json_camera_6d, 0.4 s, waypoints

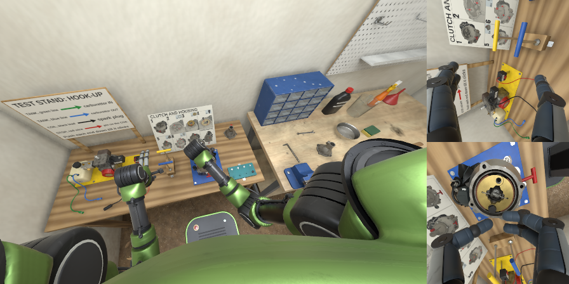R -79 91 848, -1 53 85, -6 85 -53, 14, tips 0 -16 130, 12 15 130, -12 15 131. L -328 120 734, -21 -28 94, 18 93 32, 126, tips 0 75 145, 12 -74 147, -12 -74 147. Base. Head -12 58. Camera 1763, 0 -53 -85
{"right": {"position": [-0.079, 0.091, 0.848], "rotation": [0.998, 0.058, -0.024, -0.062, 0.846, -0.530], "gripper": 0.014, "thumb": [0.000, -0.016, 0.130], "index": [0.012, 0.015, 0.130], "middle": [-0.012, 0.015, 0.131]}, "left": {"position": [-0.328, 0.120, 0.734], "rotation": [0.962, -0.232, 0.144, 0.176, 0.930, 0.323], "gripper": 0.126, "thumb": [0.000, 0.075, 0.145], "index": [0.012, -0.074, 0.147], "middle": [-0.012, -0.074, 0.147]}, "base": [0.000, 0.000, 0.000], "head": [-0.208, 1.014]}

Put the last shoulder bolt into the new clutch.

{"right": {"position": [0.043, 0.109, 0.854], "rotation": [0.874, 0.415, -0.253, -0.486, 0.740, -0.466], "gripper": 0.015, "thumb": [0.000, -0.016, 0.130], "index": [0.012, 0.015, 0.130], "middle": [-0.012, 0.015, 0.131]}, "left": {"position": [-0.327, 0.120, 0.734], "rotation": [0.962, -0.232, 0.144, 0.177, 0.930, 0.321], "gripper": 0.126, "thumb": [0.000, 0.075, 0.145], "index": [0.012, -0.074, 0.147], "middle": [-0.012, -0.074, 0.147]}, "base": [0.000, 0.000, 0.000], "head": [-0.208, 1.014]}
